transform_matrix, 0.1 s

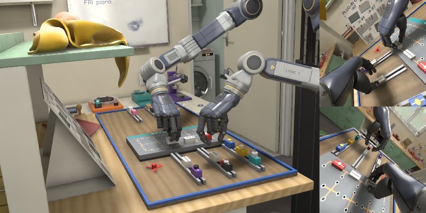R 539 72 64, 0 2 -100, -1 100 2, 13, tips 15 33 124, 24 61 125, 6 61 125, -10 42 56, -22 42 51. L 461 213 88, 0 1 -100, -100 0 0, 26, tips 15 -27 124, 23 -67 125, 6 -68 125, -10 -40 66, -21 -39 60. Base. Camera 881 1039 424, -29 -92 -24, -95 32 -6
right matrix: -1.000 -0.010 -0.002 0.539 -0.010 1.000 0.021 0.072 0.002 0.021 -1.000 0.064; gripper: 0.013; thumb: 0.015 0.033 0.124; index: 0.024 0.061 0.125; middle: 0.006 0.061 0.125; ring: -0.010 0.042 0.056; little: -0.022 0.042 0.051
left matrix: -0.004 -1.000 0.000 0.461 -1.000 0.004 0.005 0.213 -0.005 0.000 -1.000 0.088; gripper: 0.026; thumb: 0.015 -0.027 0.124; index: 0.023 -0.067 0.125; middle: 0.006 -0.068 0.125; ring: -0.010 -0.040 0.066; little: -0.021 -0.039 0.060
base: 0.000 0.000 0.000

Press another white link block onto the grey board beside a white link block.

right matrix: -1.000 -0.009 -0.001 0.539 -0.009 1.000 0.025 0.072 0.001 0.025 -1.000 0.058; gripper: 0.000; thumb: 0.018 0.052 0.117; index: 0.022 0.051 0.122; middle: 0.006 0.052 0.121; ring: -0.011 0.042 0.056
left matrix: -0.004 -1.000 0.000 0.461 -1.000 0.004 0.006 0.213 -0.006 0.000 -1.000 0.088; gripper: 0.025; thumb: 0.016 -0.027 0.125; index: 0.023 -0.066 0.125
